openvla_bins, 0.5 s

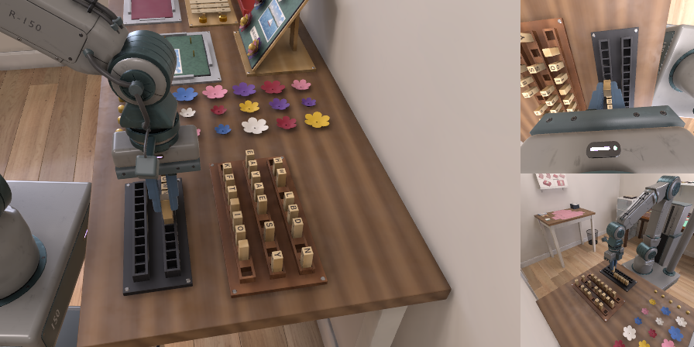R -141 41 721, -2 74 68, -98 11 -14, 13. Camera 611, 3 -73 -68

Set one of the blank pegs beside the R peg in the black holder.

127 147 146 128 128 128 0
